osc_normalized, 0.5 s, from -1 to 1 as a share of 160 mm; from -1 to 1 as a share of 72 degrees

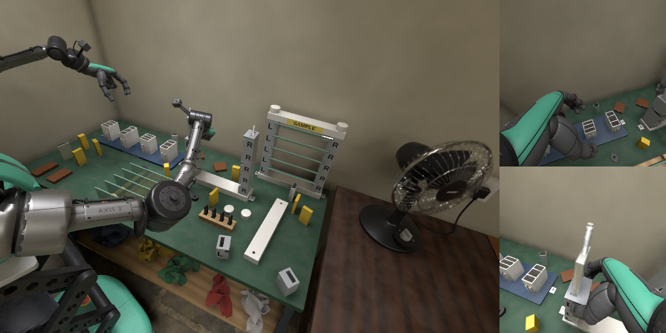R 644 11 193, -13 44 -89, 96 28 0, 46, tips 15 16 124, 24 77 125, 6 77 125, -10 43 56, -22 42 51. L 518 300 318, 15 -42 -90, -94 -34 0, 65, tips 15 -6 124, 24 -86 125, 6 -87 125, -10 -41 66, -22 -39 59. Base. Camera 121 -642 721, 65 45 -62, 63 -77 10

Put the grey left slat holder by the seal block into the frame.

[0.009, -0.006, -0.094, 0.002, -0.001, -0.002, 0.36, 0.000, 0.000, 0.000, 0.000, 0.000, 0.000, 0.000, 0.000, 0.000, 0.000, 0.000, 0.000, 0.000, 0.000, 0.000, 0.000, 0.000, 0.000, 0.000, 0.000, 0.000, -0.37, 0.000, 0.000, 0.000, 0.000, 0.000, 0.000, 0.000, 0.000, 0.000, 0.000, 0.000, 0.000, 0.000, 0.000, 0.000, 0.000, 0.000, 0.000]
